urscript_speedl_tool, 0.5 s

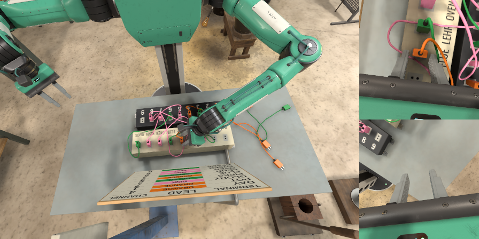R -475 494 340, 20 97 -16, -66 1 -76, 38. L -27 706 246, -50 86 -4, -8 0 100, 38. Camera 818, -6 90 44, 100 7 0

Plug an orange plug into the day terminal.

speedl(in_tool([0.000, 0.000, 0.000, 0.00, 0.00, 0.00]), a=5) # right
rq_move(167) # right
speedl(in_tool([-0.049, 0.014, -0.204, -0.13, -0.47, 0.30]), a=5) # left
rq_move(167) # left
